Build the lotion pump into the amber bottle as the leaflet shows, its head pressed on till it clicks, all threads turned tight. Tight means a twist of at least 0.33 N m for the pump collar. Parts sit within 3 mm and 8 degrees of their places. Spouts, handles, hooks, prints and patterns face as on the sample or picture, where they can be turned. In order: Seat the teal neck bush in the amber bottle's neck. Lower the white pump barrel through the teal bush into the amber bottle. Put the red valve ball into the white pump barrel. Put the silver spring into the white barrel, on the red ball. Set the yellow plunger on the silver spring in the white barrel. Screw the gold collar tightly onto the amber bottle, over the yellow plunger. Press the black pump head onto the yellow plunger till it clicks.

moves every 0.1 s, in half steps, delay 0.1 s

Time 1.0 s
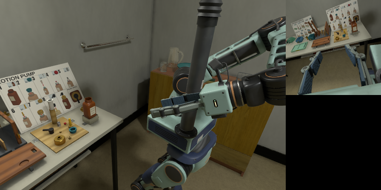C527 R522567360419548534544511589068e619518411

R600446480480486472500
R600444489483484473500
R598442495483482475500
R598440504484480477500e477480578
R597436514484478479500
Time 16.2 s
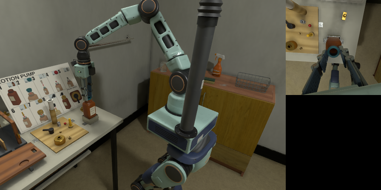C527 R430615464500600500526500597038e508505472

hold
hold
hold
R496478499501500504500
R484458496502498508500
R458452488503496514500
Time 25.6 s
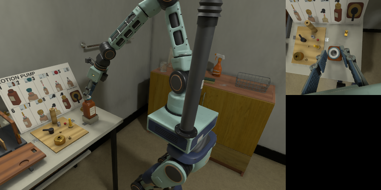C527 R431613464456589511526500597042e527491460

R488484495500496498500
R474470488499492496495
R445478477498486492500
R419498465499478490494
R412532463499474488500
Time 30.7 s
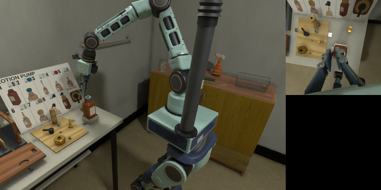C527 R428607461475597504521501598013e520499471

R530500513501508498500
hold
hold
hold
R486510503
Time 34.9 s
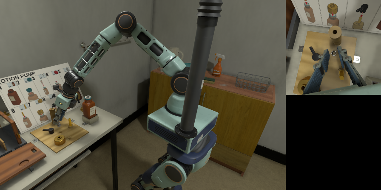C527 R393645445456589507517501599028e484521459

hold
R500500500500500500485
hold
hold
hold
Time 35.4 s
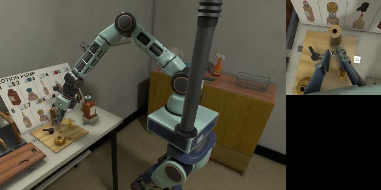C527 R393646445456590507517501599018e483521459

hold
hold
R504478501
R512452505
R526428512500502500500
R539416517500504500500
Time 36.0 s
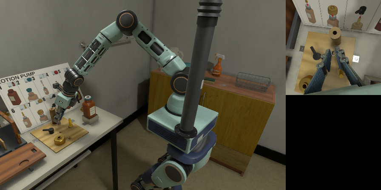C527 R394640446456589507517501599016e486518460

R548410519500504500500
R553410520500504498500
R553412521500504498500
R554412523500504498500
R563420527500504498500
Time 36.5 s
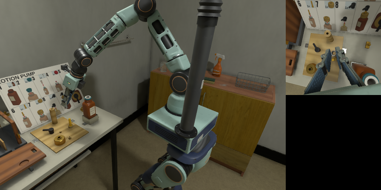C527 R406616451455589509521501598016e506502462

R572434529500504498500
R585454534500504498500
R588478537500504498500
R576500532
R560512526500502498500
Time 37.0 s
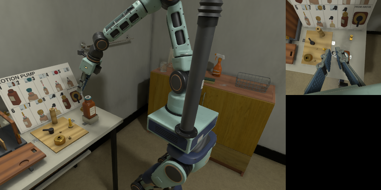C527 R427601459456589510524501597016e530490457

R535512514
R512506505
hold
hold
R485508504
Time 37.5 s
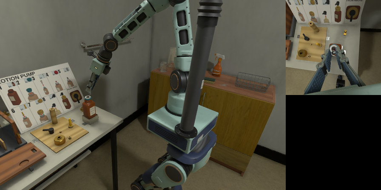C527 R435603463457590510525501597016e536488455

R470520506
R474524505
R490522502
R500518500502500501500
R500518500
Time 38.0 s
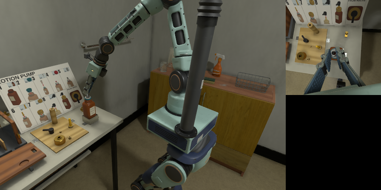C527 R431607463457590510525501597016e530490459

R500516500
R502516500
R500510500
hold
hold
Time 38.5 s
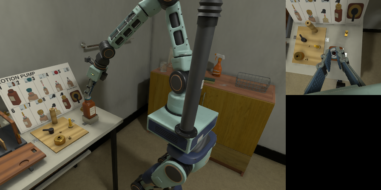C527 R431612463457590511525500597016e527491459

hold
R500498500500500500510
hold
R500500500
hold
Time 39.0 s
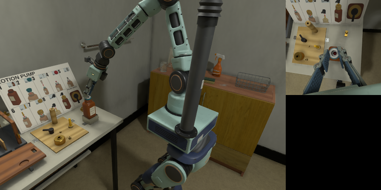C527 R431611464457590511525500597026e527491459

hold
hold
R492484492
R480472480500498500500
R457484462500494500500
R435508440500490500500
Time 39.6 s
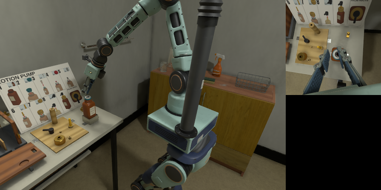C527 R428608461457589511524500597026e527491459

R427534434500488498500
R437554440500488498500
R454576456500490500500
R470590473500490502500
R486584485498490500500
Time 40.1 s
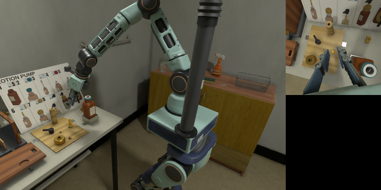C527 R411622446457590506514500599026e507500461

R497566495498492500500
R500538500
hold
hold
hold
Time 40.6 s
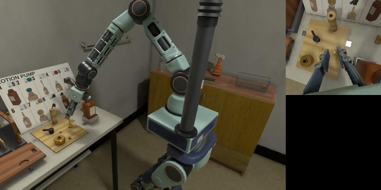C527 R410634444457590504509500600026e498506460

R500516500
R500530500e483514498
R500530502e483514498
R500524502
R502518500500498500500
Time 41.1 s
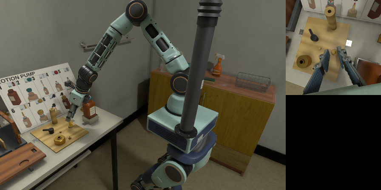C527 R410639445457590504509500600026e495509459

R500514500
hold
hold
R500500498
R500500500500500500482
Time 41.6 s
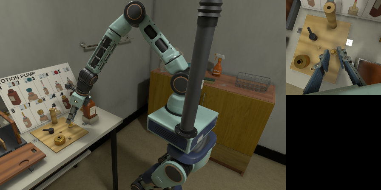C527 R410641445457590503509500600026e493510458

R500500500
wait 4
R500500500500500500497
R500500500500500500497
R500500500500500500497
R500500500500500500497
R500500500500500500497
R500500500500500500497
R500500500500500500497
R500500500500500500497
R500500500500500500497
R500500500500500500497
R502488501500502500497
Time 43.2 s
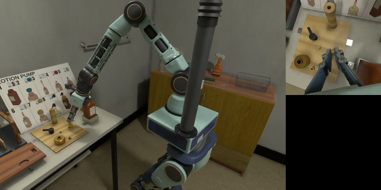C527 R410641445457590503508500600011e493510458

R505464503500502500497
R513436509500502500497
R525416516500506500504
R532404521500508500500
R537398522500510500500
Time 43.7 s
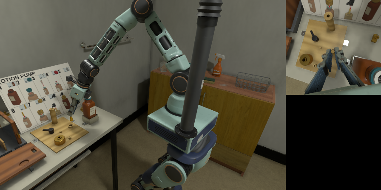C527 R413629447457590505511500599011e503503461

R538400525500510498500
R540404527500508498500
R550414533500508498500
R566430541500510500500
R569460544500510500500
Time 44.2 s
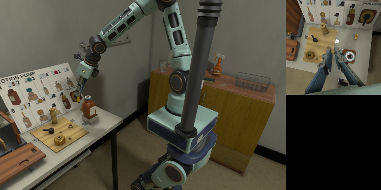C527 R424602454457590508520500598011e527491459

R560494540500506498500
R540512527500504498500
R518508514
R505502503
hold
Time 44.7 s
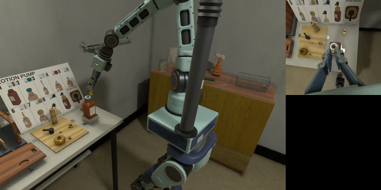C527 R437599462458590510525501597011e540486452

hold
R483504504
R467512508
R469520508
R481522505
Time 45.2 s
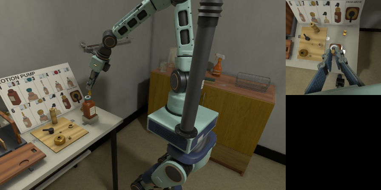C527 R434600463458590510525500597011e536488455

R492518500
R498516500
R500514500
R500514500
R500516500
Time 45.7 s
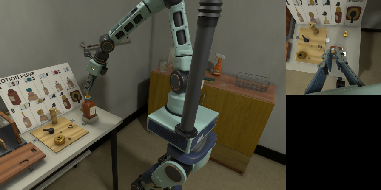C527 R431605463458590511525500597011e532490459

R500516500
hold
hold
hold
R500504500
R500500500500500500512
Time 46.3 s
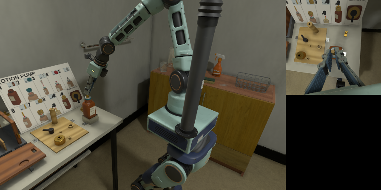C527 R431607463458590511525500597011e530490459

hold
hold
hold
hold
hold
R500474500
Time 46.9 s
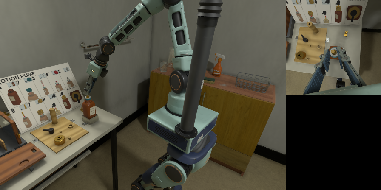C527 R431607463458590511525500597023e530490459

R497448495500500498506
R483444467498498492500
R467458436496494485510
R455484414496492483500
R453508405496494483506
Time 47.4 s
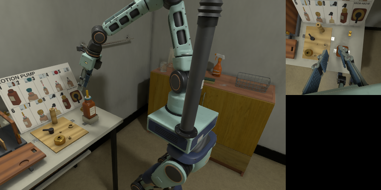C527 R426596454464593508522500597035e531490459

R454532409497494482500
R455550413497494482506
R461570421496494483500
R466580432496494485507
R470588442496492485500
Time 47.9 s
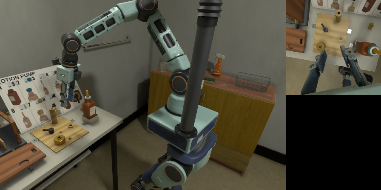C527 R415609431481598504517500599048e504503462

R474594447496492485500
R477596452498494484500
R478592454498494484509
R481582459498494486500
R487562472498496490500
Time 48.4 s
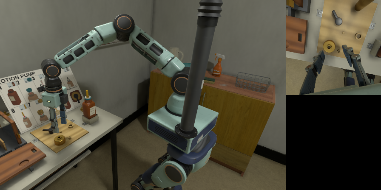C527 R408634417498600500510500599062e480524457

R494532485
R499508496500500500500
R500498500
hold
R500502500
R500516500
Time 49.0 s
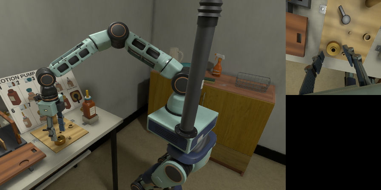C527 R407640414501600500509500600062e475532454

R500530500
R498532500
R498526500
R500520500
R500514500
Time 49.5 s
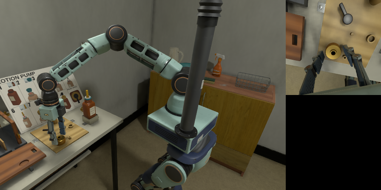C527 R407646414501600500509500600062e473535454

hold
R500502500
R500500500498500500475
hold
R500500500500500500500
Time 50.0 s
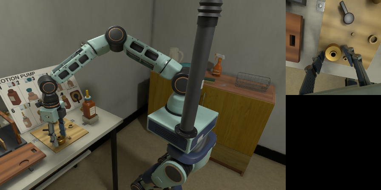C527 R407648414501600500509500600062e472536454

hold
hold
hold
hold
hold
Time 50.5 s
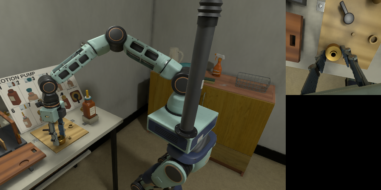C527 R407648414501600500509500600047e472536454

R501478504
R504456509
R514434521500498500500
R524422535
R528416544500498498500
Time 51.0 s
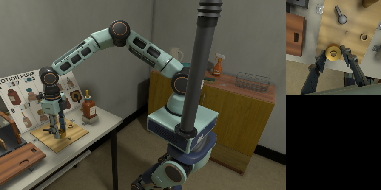C527 R409637417500600500508500600047e476530456

R528416544500496498500
R528416546
R530414546500498500500
R530414546500496500500
R531416548
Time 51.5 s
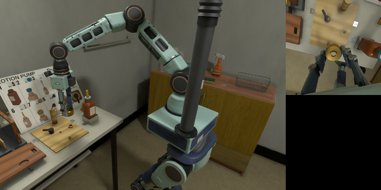C527 R417614430499600499506501600047e491515464

R532422552501498498500
R536432559501498498500e553470521
R542446568500496498500
R549462576
R552482580500498498500
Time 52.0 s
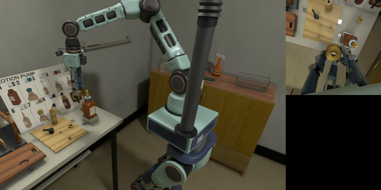C527 R427595446500600499503501600047e507504469

R549500578501498498500
R540512566501498498500e540496529
R531514548e527508534
R515508525500498500500e514508523
R504502507
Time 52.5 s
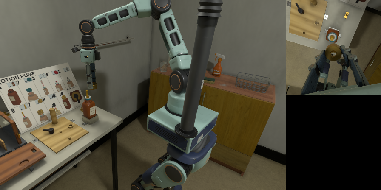C527 R438596463500600499501501600047e521501477

hold
hold
R478506502
R457510501
R454524499
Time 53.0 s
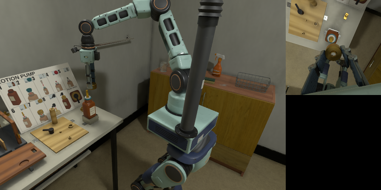C527 R435596464500600499501501600047e520502478

R467532500502500500500
R481534499
R494532500
R500526500
R502520500
